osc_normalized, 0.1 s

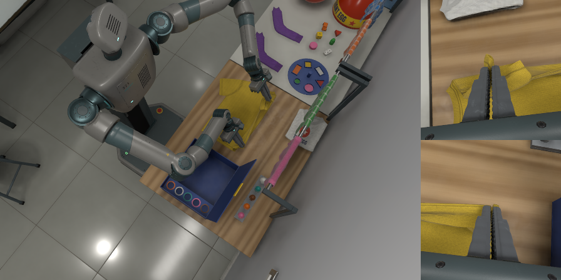R 618 138 58, 54 1 -84, 0 -100 -1, 3. L 603 426 115, 55 0 -84, 0 -100 0, 5. Base. Camera 711 -343 1586, -15 26 -95, 83 55 1

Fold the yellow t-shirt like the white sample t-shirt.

[-0.027, 0.002, -0.012, -0.006, -0.037, 0.001, 0.98, -0.058, 0.001, -0.033, -0.001, -0.035, 0.000, 0.90, 0.000, 0.000, 0.000]
